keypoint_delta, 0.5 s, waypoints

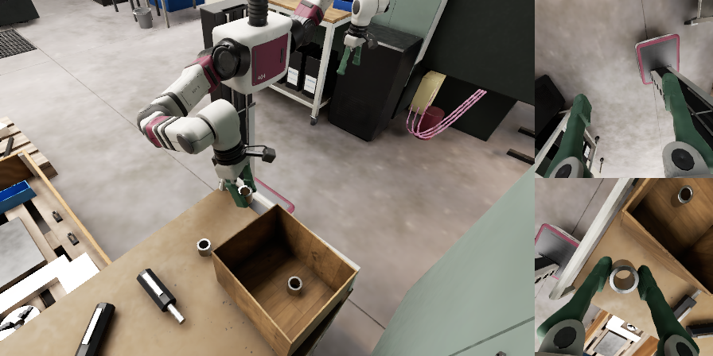R -34 539 448, 24 97 -9, -36 0 -93, 35. L 338 509 1087, 0 100 0, -68 0 -74, 100. Camera 1608, 3 73 68, 100 -4 0

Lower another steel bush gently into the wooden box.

R568469429483501446496500517 L501500499
